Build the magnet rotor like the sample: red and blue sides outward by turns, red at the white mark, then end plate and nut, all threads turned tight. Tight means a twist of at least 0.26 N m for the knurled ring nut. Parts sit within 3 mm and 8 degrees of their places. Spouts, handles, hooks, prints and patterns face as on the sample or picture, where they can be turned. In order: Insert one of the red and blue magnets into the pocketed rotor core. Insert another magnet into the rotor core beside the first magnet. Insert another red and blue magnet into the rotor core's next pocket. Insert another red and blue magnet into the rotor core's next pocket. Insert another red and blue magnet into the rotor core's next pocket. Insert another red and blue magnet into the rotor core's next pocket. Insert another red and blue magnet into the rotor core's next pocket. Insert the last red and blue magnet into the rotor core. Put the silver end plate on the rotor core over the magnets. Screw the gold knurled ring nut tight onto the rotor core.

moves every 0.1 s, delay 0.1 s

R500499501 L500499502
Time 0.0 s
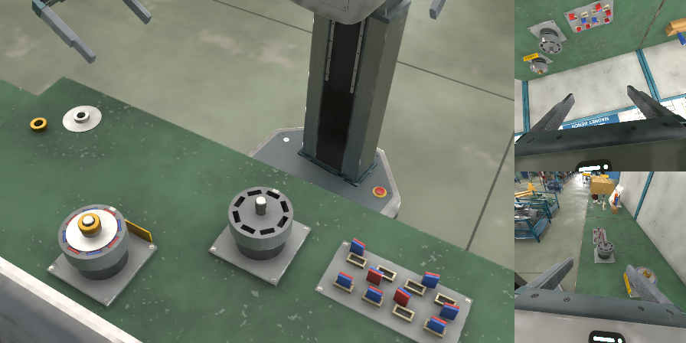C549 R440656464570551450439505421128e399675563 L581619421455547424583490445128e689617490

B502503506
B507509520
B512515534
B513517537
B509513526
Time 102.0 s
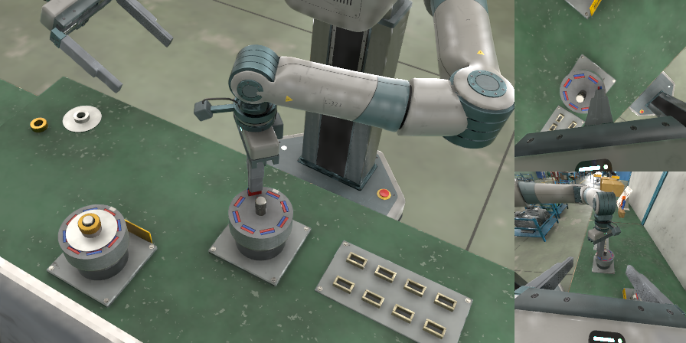C549 R453656446574551457447505415128e403675541 L501706418500600500474500597000e585647411

L502513501
L501512501
L501509501
hold
hold
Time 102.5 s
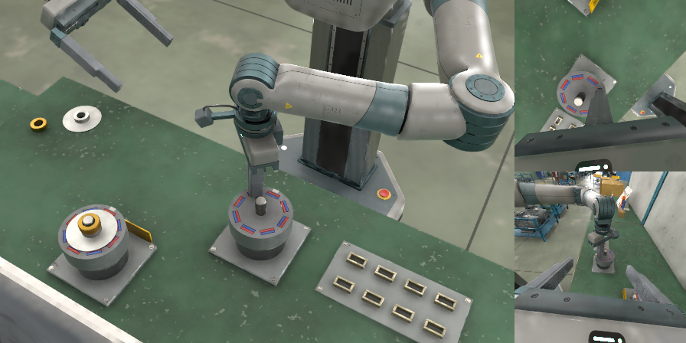C549 R453656446574551457447505415128e403675541 L501709418500600500474500597000e585649411

hold
R497502503503502501460 L502493501
R493505508507505502460 L504480499499500500500
R488509514512509503460 L513463494497500501500
R485511519516512503467 L524450489494500502500
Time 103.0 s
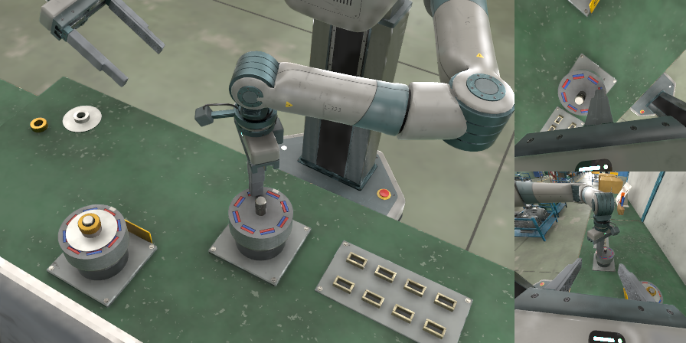C549 R451657447572554457444509417085e402675541 L501707417500600500474500597000e585649411

R482514522518514504500 L539451482492500502500
R481516522519516504500 L549457477491500503540
R480518522519517505500 L557468472491500503540
R480518522518517505500 L561476470491500502540e562489504
R479519522517518505500 L563480469490500502520e566490508
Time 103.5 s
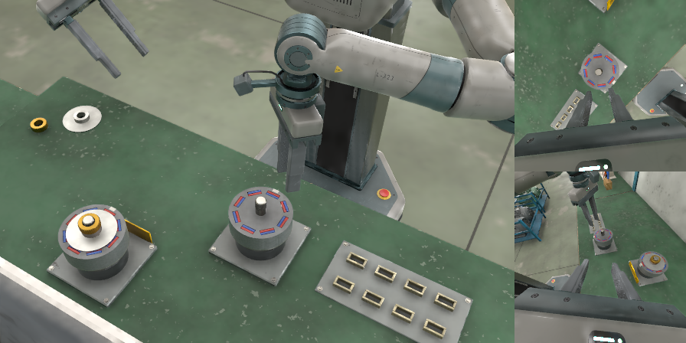C549 R444663455560568458428524435055e398670549 L517690409496599489474510596053e601640410

R479520523516518505500 L564483469490500502500
R479521524516519505500 L565485469490500502500
R479521523515520505500 L564485468490500502500
R478522523514520505500 L564485469490500502500
R478523523513521506500 L561486470491500502500
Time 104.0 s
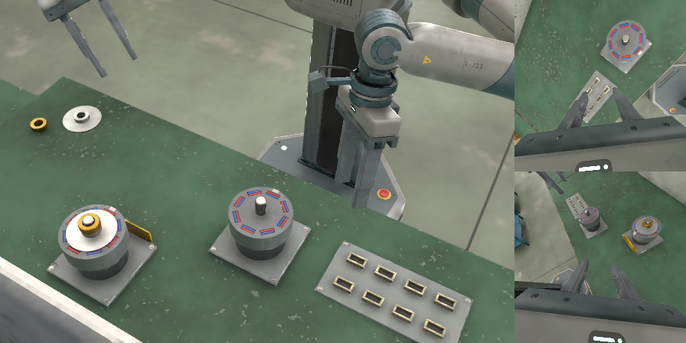C549 R435672464545580461413530462055e394666558 L543684396493597475473522594060e628638415

R478523523513521506500 L551488476493500502500
R478524523512521506500 L539491482
R478525523511522506500 L523494490
R477526523510522506500
R477527523509523506500
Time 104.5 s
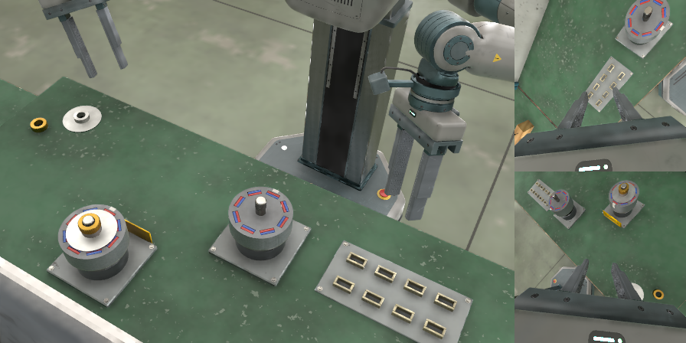C549 R427682472527590465404527494055e392664567 L560680387490594468473528592060e647639422

R477527524508523506500 L501499501
R478527524508523507500
R478528524507523507500
R478528523506523507500
R478530523505524508500
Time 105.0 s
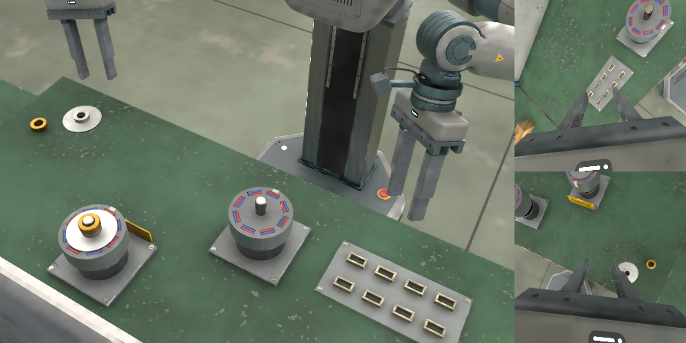C549 R417693481508595469406517528055e392665576 L560680387491594468473528592060e647639423

R478530523503524508500
R478531524503524508500
R478531524502524508500
R478532523501523508500
R478536520500522508500
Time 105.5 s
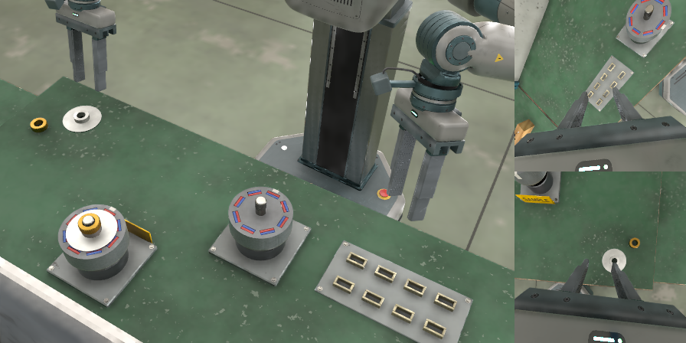C549 R408705491488596474419506558055e392667584 L560680387491594468473528592060e647639423

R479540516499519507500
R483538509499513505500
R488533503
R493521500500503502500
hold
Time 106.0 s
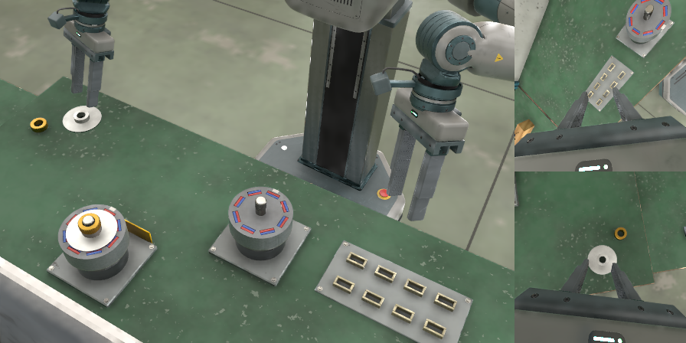C549 R401720495476594477432501574055e393672590 L560680387491594468473528592060e647639423

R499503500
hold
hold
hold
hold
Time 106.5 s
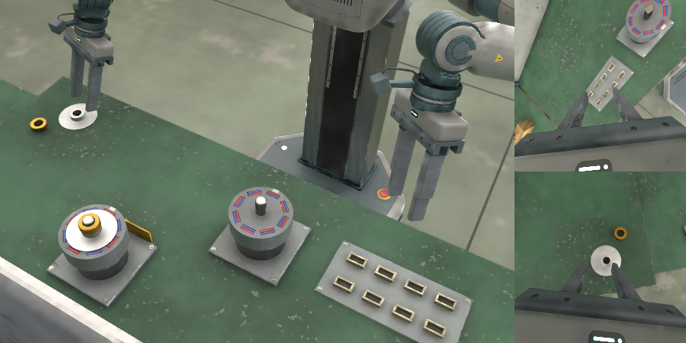C549 R400722495475594478433500574055e393674590 L560680387491594468473528592060e647639423

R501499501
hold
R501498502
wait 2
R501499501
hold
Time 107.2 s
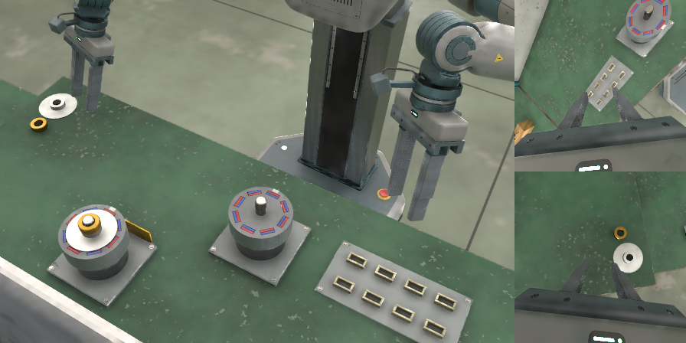C549 R400722495475594478433500574055e393673590 L560680387491594468473528592060e647639423

R499500501
R491501506
R480502512
R468504519
R459506524499500501500
R455511524
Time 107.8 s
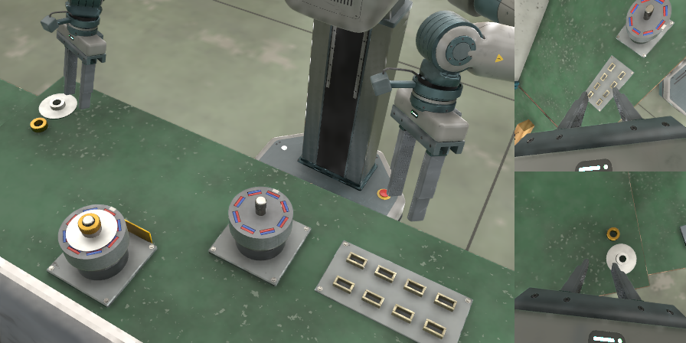C549 R394723498475594478433500574055e394672594 L560680387491594468473528592060e647639423

R457516521
R467521512
R479522504e502502506
R490516500e501502500
hold
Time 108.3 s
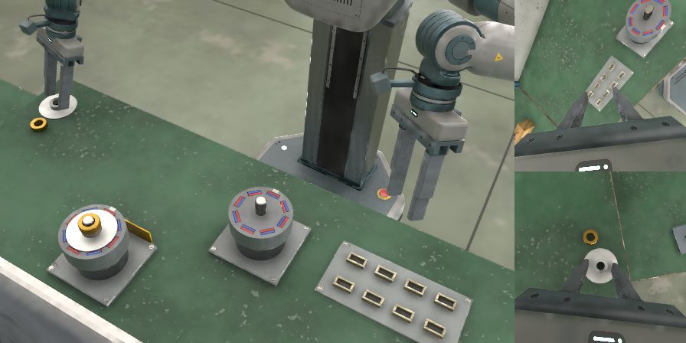C549 R380730504475594477433500574055e395670605 L560680387491594468473528592060e647639423

hold
R501500501500500500460
R501500501500500500460
R501499501500500500460
R501499501500500500490
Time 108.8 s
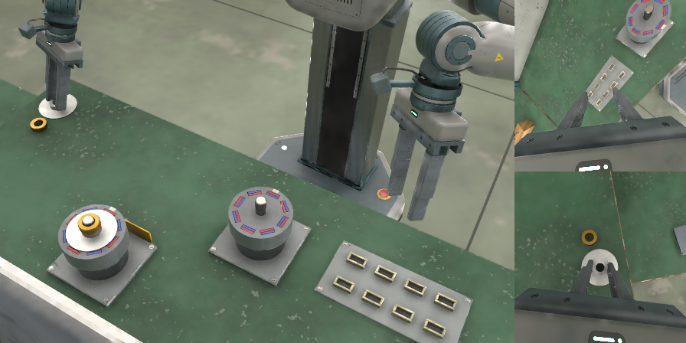C549 R379732504475594477433500574035e395670605 L560680387491594468473529592060e647639423

R501499501500500500490
R501499501500500500490
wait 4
R504490497
R510481493
R524473481500497500500
R538472471501495500500
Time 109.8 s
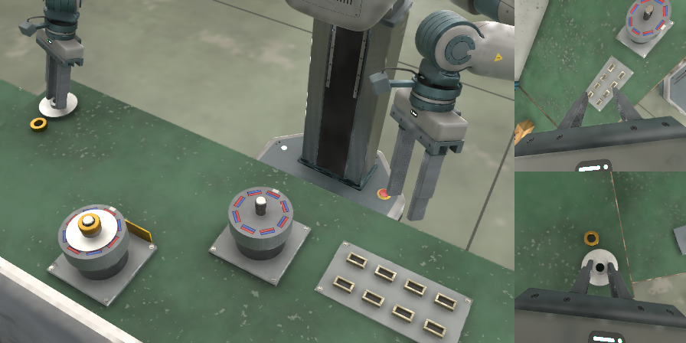C549 R381729503475594477433500574035e395670604 L560680387491594468473529592060e647639423

R548474462501491500500
R554477458501489499500
R556480457501487499500
R557481457501486499500
R557482457501485499500e504505439
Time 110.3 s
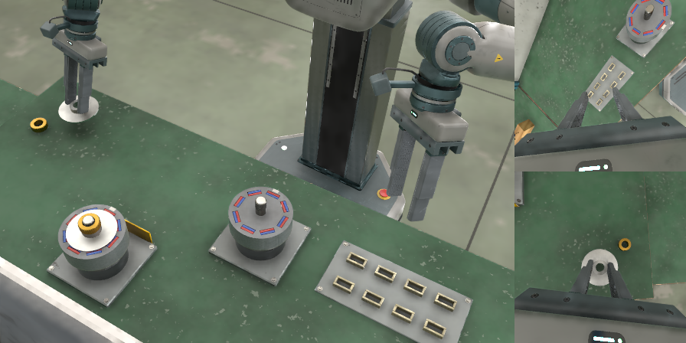C549 R400720487479595475424500564035e393673587 L560680387491594468473529592060e647639423

R557482457501485499500e506502438
R557482456501485499500
R557482456501485499500
R557482457500485499500
R557482457500486499500e515490439
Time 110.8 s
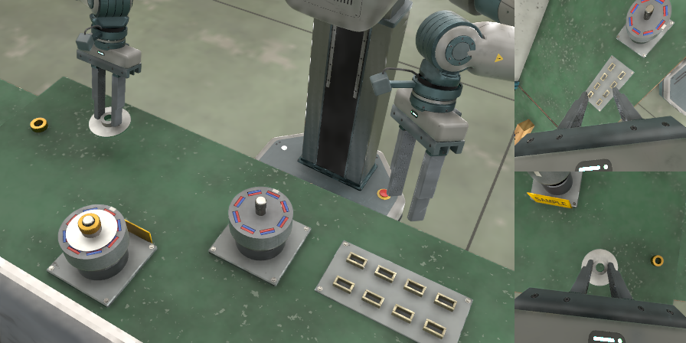C549 R423713469485595474412499547035e396675562 L560680387491594468473529592060e647639423

R556481457499486499500e515482442
R556481457499486499500e518480442
R556482457499485499500
R557482457499485500500
R557482457499485500500
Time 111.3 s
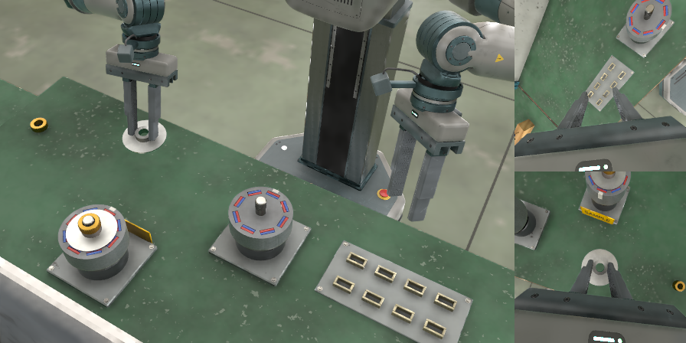C549 R445706451492595471404500529035e402669538 L560680387491594468473528592060e647639423

R557482457499486500500
R556481457499486500500
R556481458498486500500
R556481458498485500500
R556482458498485500500
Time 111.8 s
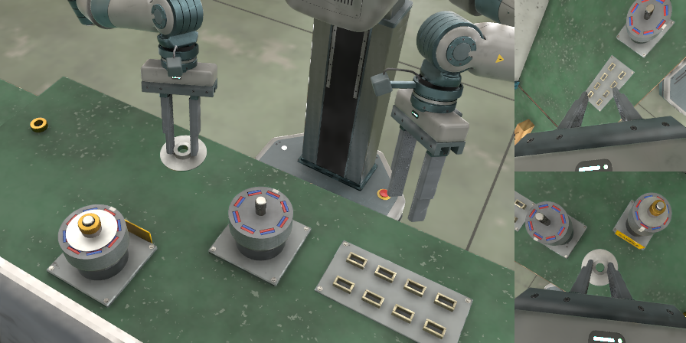C549 R468699433497595470400500509035e415664516 L560680387491594468473528592060e647639423

R556482457498485500500
R556483457497486500500
R556485458497487500500
R555488459497488500500
R548495464497490500500
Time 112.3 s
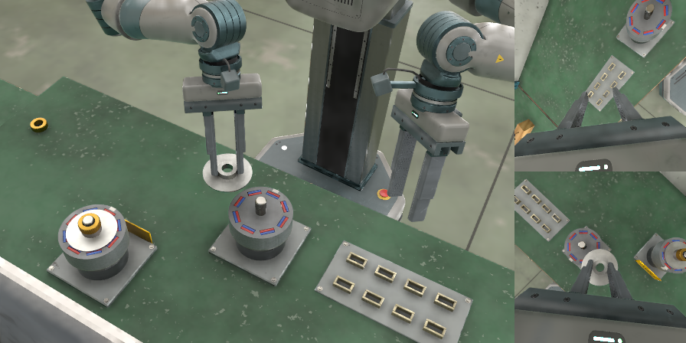C549 R490693416503595468401500489035e432658498 L560680387491594468473528592060e647639423

R540502469
R526509480
R514512489499498499500
R505509497
hold
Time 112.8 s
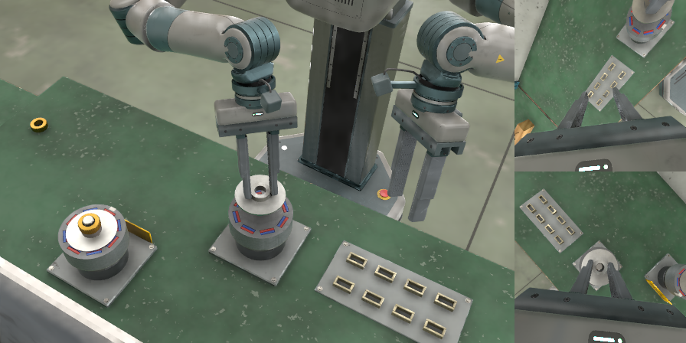C549 R503696405506594466402500482035e445657489 L560680387491594468473528592060e647639423

hold
hold
R500499502
hold
R500499502
hold
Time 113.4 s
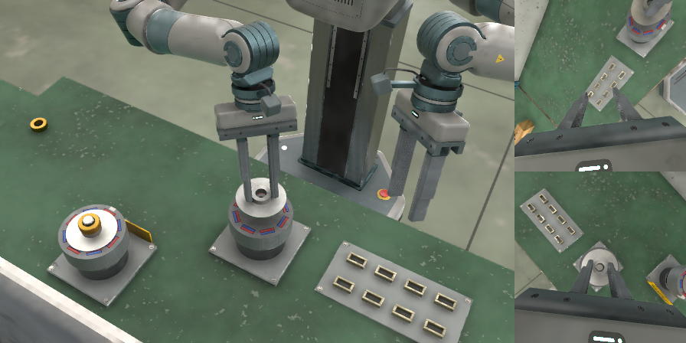C549 R503697405507594466402500481035e445658489 L560680387491594468473528592060e647639423

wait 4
R499498502
hold
hold
R500499502
R500502502
R500504502
R499506502
R499506502
R499506502
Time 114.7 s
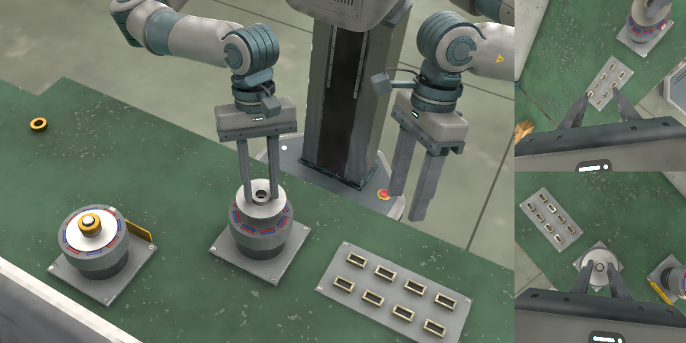C549 R503698405507594466402500481035e445659490 L560680387491594468473528592060e647639423

R500506502
R500506502
R500507502
R500507502
R500506502
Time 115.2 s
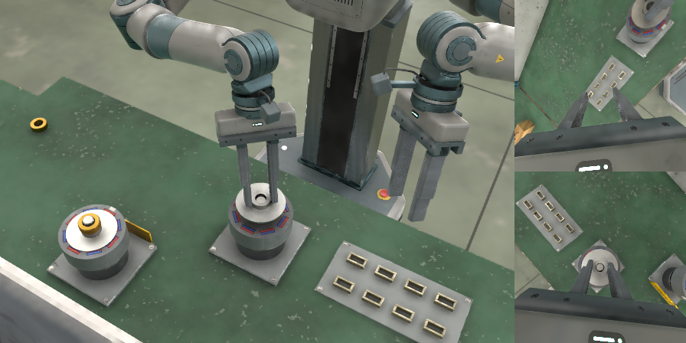C549 R503701405507594466402500481035e445661490 L560680387491594468473528592060e647639423

R500506501
R499506501
R499506501
R499506502
R500506502
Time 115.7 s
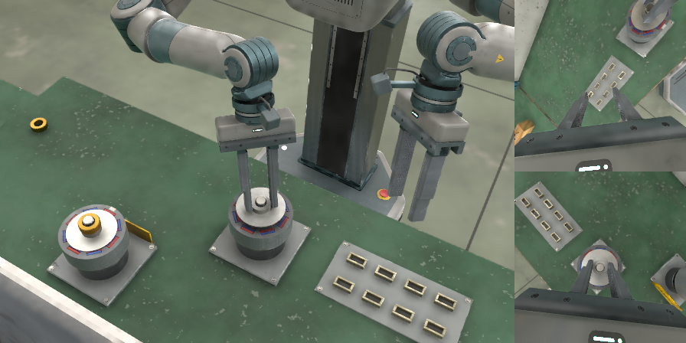C549 R503704405507594466402500481035e445662490 L560680387491594468473528592060e647639423

R500506502
R500506502
R500505502
hold
hold
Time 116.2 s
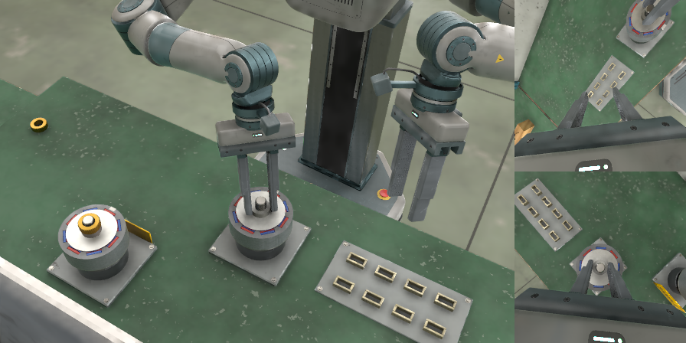C549 R503707405507594466402500481035e445664491 L560680387491594468473528592060e647639423

R499501501500500500520
hold
hold
R500500501
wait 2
R500488502
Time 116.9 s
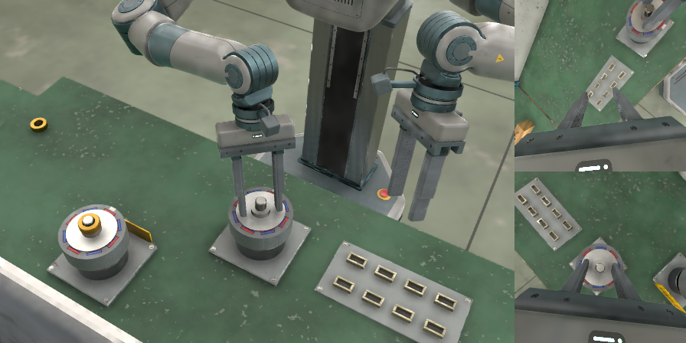C549 R503707405507594466402500481055e445664491 L560680387491594468473528592060e647639423

R498475503
R487460509500497502500
R474454518501493503500
R459462528502487505500e469480517
R447477535503483506500e461489525
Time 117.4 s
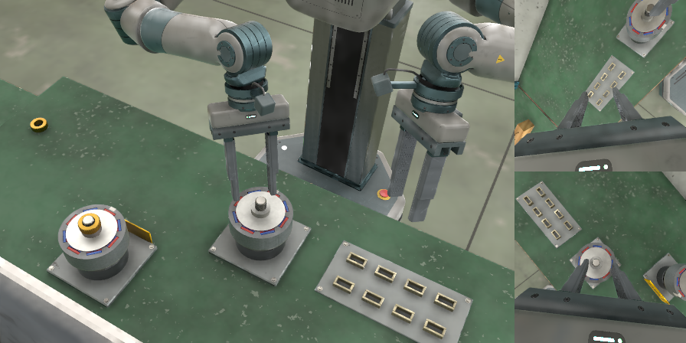C549 R499696408506594467403498477055e442658491 L560680387491594468473528592060e647639423

R440493540504480507500
R438503541504478508500
R438509542504477508500
R438512542505477508500
R437513542505477507500
